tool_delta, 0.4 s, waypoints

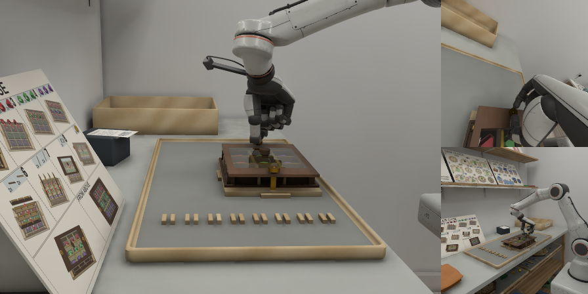R 103 265 1151, -1 100 2, 39 -1 92, 7, tips 19 47 154, 26 85 156, 9 64 89, -15 61 79, -31 60 72. Base. Camera 332, 0 23 97, 100 -2 0

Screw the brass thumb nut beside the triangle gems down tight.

R499499504500499501502t500498500i500501500m500500500r500500500l501500500 B500500500
